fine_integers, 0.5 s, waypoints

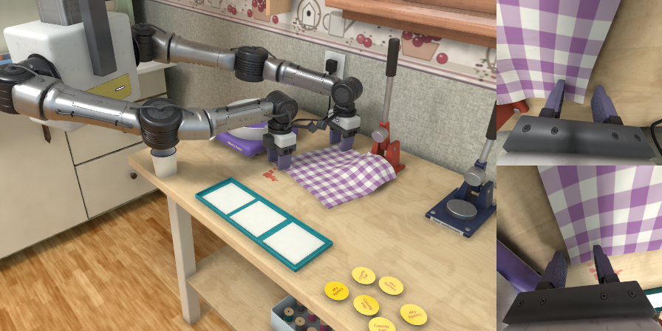R 596 147 795, 0 0 -100, 84 -55 0, 45. L 723 338 795, 0 0 -100, -83 55 0, 45. Base. Camera 1026 -811 1425, -41 74 -53, 88 48 -1
59634,14724,79511,-27603,-14925,-38,4545,72261,33846,79511,-14811,27656,-10,4534,0,0,0

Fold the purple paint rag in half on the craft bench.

59359,14783,79188,-27643,-14940,25,707,71942,33973,79105,-14822,27712,64,669,2,-8,0
